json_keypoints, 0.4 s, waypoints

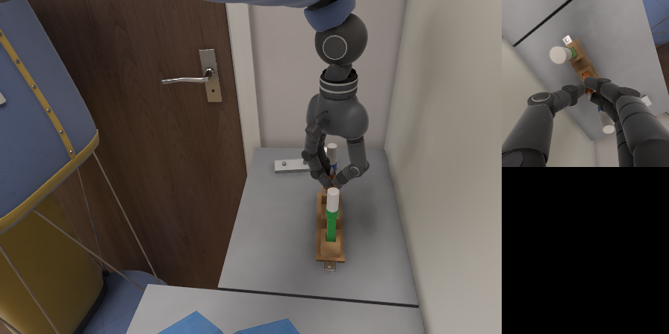R 773 87 139, 1 0 -100, -89 45 -1, 0, tips 0 -11 176, 15 6 176, -15 17 178. Camera 821 -468 590, -29 74 -60, 95 30 -9
{"arm": {"points": [772.0, 87.9, 259.1, 781.7, 82.9, 139.2, 763.8, 91.9, 139.0], "thumb": [0.0, -10.8, 175.7], "index": [15.2, 6.0, 176.3], "middle": [-15.2, 17.1, 178.2]}}

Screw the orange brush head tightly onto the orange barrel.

{"arm": {"points": [769.4, 86.7, 256.9, 773.6, 75.9, 137.0, 767.1, 94.9, 136.8], "thumb": [0.0, -4.8, 173.2], "index": [15.2, 5.4, 176.1], "middle": [-15.2, 7.2, 174.5]}}
